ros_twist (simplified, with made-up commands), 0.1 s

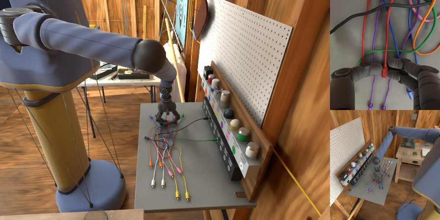R 617 118 7, 6 8 -100, -96 -25 -8, 11, tips 0 -18 158, 15 16 160, -15 16 160. Base. Camera 874 -969 837, -21 81 -54, 97 26 1

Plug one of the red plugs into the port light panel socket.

twist: {linear: {x: 0.000, y: 0.000, z: 0.000}, angular: {x: 0.00, y: 0.00, z: 0.00}}
gripper: {position: 0.004}
thumb: {thumb_x: 0.000, thumb_y: 0.000, thumb_z: 0.000}
index: {index_x: 0.000, index_y: 0.000, index_z: 0.000}
middle: {middle_x: 0.000, middle_y: -0.010, middle_z: 0.000}
cmd_vel: {linear: {x: 0.000, y: 0.000}, angular: {z: 0.00}}
